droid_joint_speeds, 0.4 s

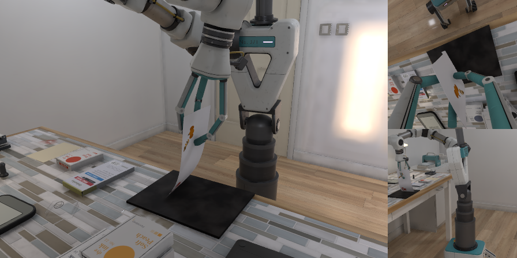R joints 124 16 -109 93 -71 91 -143, 496 -5 942, 2 -24 -97, 83 54 -12, 1, tips 0 -5 201, 7 5 201, -7 4 200. Torso joints 245. Base. Camera 1022 288 1168, -83 -46 -32, -48 88 -2

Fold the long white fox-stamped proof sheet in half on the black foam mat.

[-0.18, 0.59, 0.13, 0.29, 0.02, -0.45, -0.22, 1.00, 0.000, 0.004, 0.000, 0.002, 0.000, 0.000, 0.009, -0.005, -0.001, -0.003, 0.000, 0.000, 0.000]
